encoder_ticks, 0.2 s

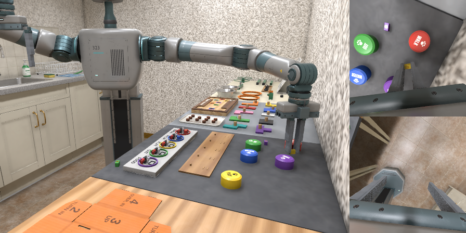R joints 128 56 -99 124 -61 97 -112, 441 -278 316, 0 0 -100, 0 -100 0, 128. L joints 79 69 -85 57 -90 83 -7, 577 731 31, 0 0 -100, -9 100 0, 19. Torso joints 696. Base. Camera 1416 322 387, -96 0 -27, 0 100 0
3499,2685,919,3454,1359,3149,771,128,2949,2831,1082,2692,1019,2997,1966,19,696,0,0,2048

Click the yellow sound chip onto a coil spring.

3499,2685,919,3454,1359,3149,770,128,2969,2872,1090,2853,1006,3023,2177,0,696,0,0,2048
